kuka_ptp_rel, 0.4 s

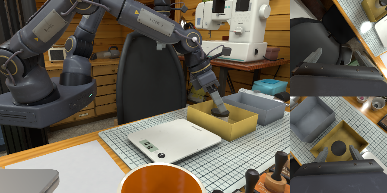R joints -5 58 5 62 -38 37 22, 726 -128 82, 50 5 -86, 10 -100 -1, 71. L joints -26 33 -5 74 -16 81 25, 506 93 245, 0 0 -100, 0 -100 0, 110. Torso joints 433. Camera 621 -782 305, -20 93 -31, 98 21 0

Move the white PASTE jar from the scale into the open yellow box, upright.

R: PTP_REL {A1 -2.15, A2 -11.26, A3 -0.82, A4 11.72, A5 0.22, A6 0.39, A7 2.45}
L: PTP_REL {A1 0.03, A2 0.07, A3 0.00, A4 -0.10, A5 0.01, A6 0.04, A7 -0.03}
